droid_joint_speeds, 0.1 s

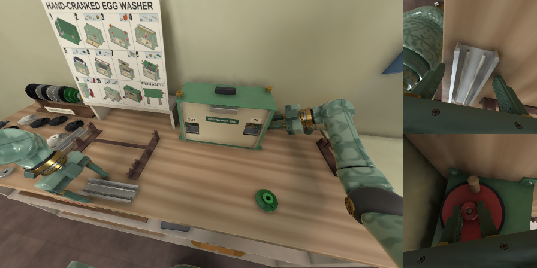R joints 66 19 -15 55 110 -104 -63, 690 -184 72, 22 80 -55, -92 0 -38, 24. L joints 81 104 -90 124 128 -73 -58, 322 395 18, 1 -40 -92, 100 3 0, 78. Torso joints 218. Base. Head 11 45. Camera 200 11 454, 69 14 -71, 19 -98 0

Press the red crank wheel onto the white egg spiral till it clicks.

[0.07, 0.07, 0.05, -0.19, 0.10, -0.10, -0.11, 1.00, 0.00, 0.00, 0.02, 0.03, -0.02, -0.01, 0.05, 0.29, 0.000, 0.000, 0.003, 0.02, 0.00, 0.00]
